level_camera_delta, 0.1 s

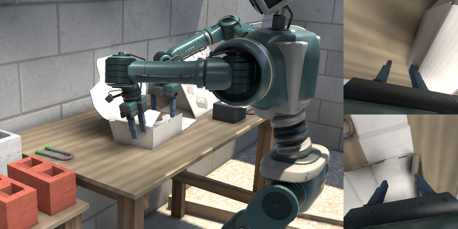R -14 533 1720, 4 100 2, 89 -2 -46, 71. L -94 543 1508, 20 98 2, 45 -11 89, 48. Base. Camera 1398, 1 30 95, 100 -4 0

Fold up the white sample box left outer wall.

R498503503499500500499 L498495502503500499504 B500500499
